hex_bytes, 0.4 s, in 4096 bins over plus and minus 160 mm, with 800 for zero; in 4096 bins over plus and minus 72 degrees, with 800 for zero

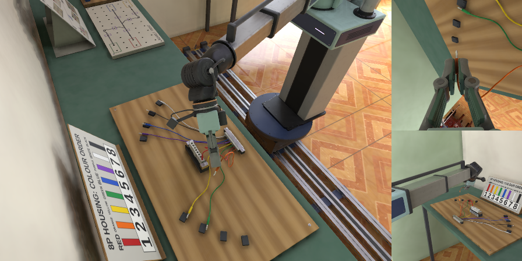R 59 581 360, 20 73 -65, 1 67 75, 5. Camera 747, 1 78 62, 100 -1 0

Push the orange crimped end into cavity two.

9709D662079E7CEB9DFFF
